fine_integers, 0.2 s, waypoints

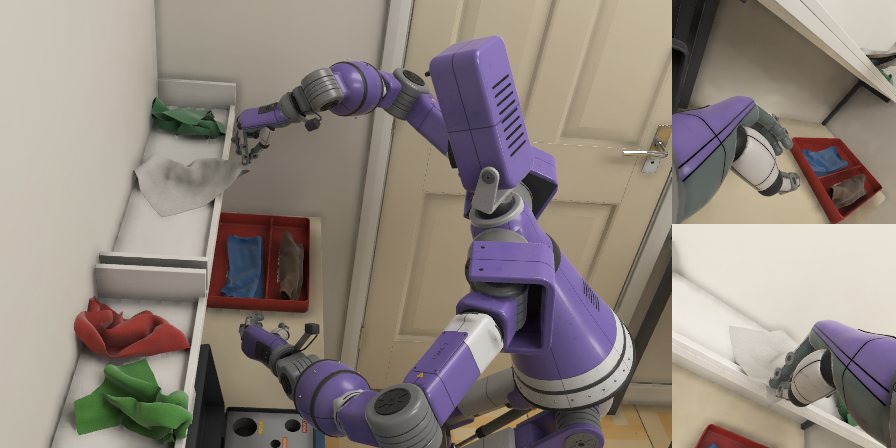R 614 -106 417, 22 3 -97, 96 14 22, 0, tips 13 42 124, 24 46 124, 2 50 126, -10 43 56. L 491 119 175, 1 -91 -42, -100 -1 0, 31, tips 15 -24 125, 24 -70 125, 6 -70 125, -10 -40 66. Base. Camera 242 1267 1305, 10 -80 -59, -98 -19 9
61431,-10637,41711,19501,22579,2567,0,1255,4159,12375,2433,4594,12427,217,4973,12554,-990,4269,5582,49136,11938,17473,15287,-15164,9778,3101,1484,-2386,12460,2400,-6957,12522,626,-7018,12549,-992,-3984,6640,0,0,0

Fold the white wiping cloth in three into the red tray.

61117,-10676,42211,19505,22573,2568,0,1751,6376,11376,2031,3727,12004,531,3748,11819,-986,4185,5641,49118,11915,17455,15286,-15165,9780,3151,1476,-2363,12378,2402,-6951,12524,628,-7037,12473,-990,-3984,6649,6,-16,1
